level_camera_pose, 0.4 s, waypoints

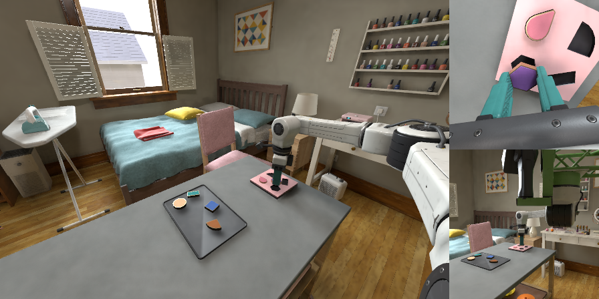R 216 421 586, 0 100 0, 36 0 93, 36. Base. Camera 483, 0 44 90, 100 0 0
R554605396500600500536500593036 B500500500

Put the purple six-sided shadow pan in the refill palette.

R554608396500600500537500593032
